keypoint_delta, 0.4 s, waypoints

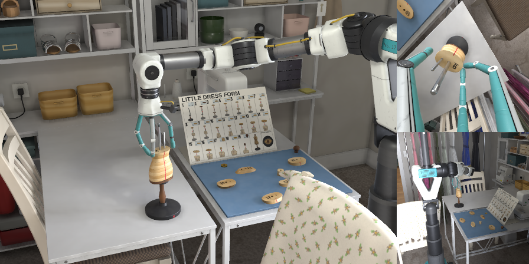R -166 691 1454, -2 100 1, -75 -1 -66, 58, tips 0 -89 200, 7 4 200, -8 4 199. Base. Camera 1698, -1 39 92, 100 1 0

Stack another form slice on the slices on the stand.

R501384501491500503508501499t500500500i500500500m500500500
